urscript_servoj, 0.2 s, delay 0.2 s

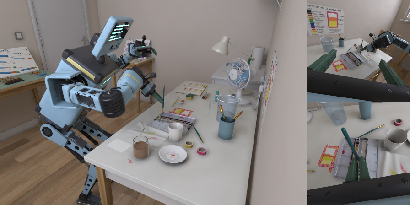R joints 128 34 -81 125 -130 98 87, 555 -114 147, 72 -2 -69, -3 -100 0, 6. L joints 48 82 26 133 -50 45 -20, 418 236 342, 48 -86 -19, -88 -48 -6, 110. Torso joints 240. Base. Camera 674 -1133 573, -14 91 -39, 99 15 -1
servoj([2.2404, 0.5946, -1.4091, 2.1875, -2.2650, 1.7064, 1.5129]) # right
rq_move(242) # right
servoj([0.8424, 1.4364, 0.4453, 2.3128, -0.8809, 0.7791, -0.3405]) # left
rq_move(0) # left
set_torso([0.240])
set_base([0.000, 0.000, 0.0000])

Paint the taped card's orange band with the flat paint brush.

servoj([2.1779, 0.4198, -1.5222, 2.0910, -2.4209, 1.7450, 1.6566]) # right
rq_move(255) # right
servoj([0.8398, 1.4312, 0.4454, 2.3138, -0.8840, 0.7804, -0.3414]) # left
set_torso([0.241])
set_base([0.000, 0.000, -0.0001])
